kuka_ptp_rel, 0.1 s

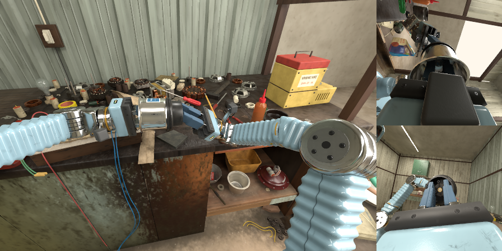R joints 10 22 12 108 94 105 35, 450 -73 187, -17 78 60, 96 -2 29, 23. L joints 13 11 28 103 71 68 -20, 454 -13 187, -1 -100 1, -4 1 100, 22. Torso joints 255. Camera 60 -16 416, 81 -15 -57, -18 -98 0

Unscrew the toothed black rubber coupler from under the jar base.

R: GRIP(21.8)
L: PTP_REL {A1 0.19, A2 -0.23, A3 0.21, A4 0.46, A5 0.62, A6 -0.10, A7 -3.70}
L: GRIP(0.0)
